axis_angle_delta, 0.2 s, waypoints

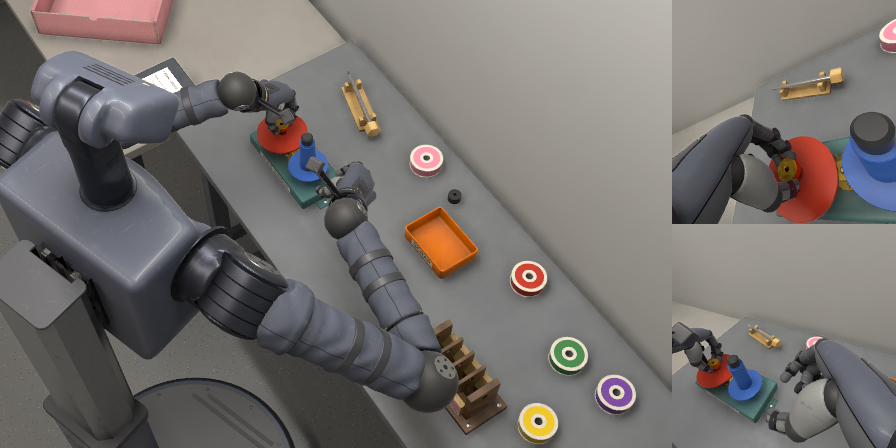R 463 -73 195, 8 66 -74, 99 -12 0, 21, tips 15 22 124, 15 72 125, 6 44 74, -10 40 66, -21 39 60. L 574 148 87, 0 -1 -100, -100 -7 0, 20, tips 15 -29 125, 25 -63 126, 7 -64 125, -10 -41 58, -21 -40 52. Base. Camera -386 -749 1732, 43 33 -84, 62 -79 0

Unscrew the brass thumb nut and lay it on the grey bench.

right position: 0.0 0.0 0.0; gripper: 2.1; thumb: 0.0 0.0 0.0; index: 0.0 0.0 0.0; middle: 0.0 0.0 0.0; ring: 0.0 0.0 0.0; little: 0.0 0.0 -0.1
left position: 0.1 -0.1 0.3; rotation: 0.03 0.00 1.00 24.0; gripper: 0.5; thumb: 0.3 -1.8 -0.5; index: -0.2 1.1 -0.3; middle: 0.0 0.7 -0.3; ring: 0.0 0.0 0.0; little: 0.0 0.0 0.0
base: 0.0 0.0 0.0
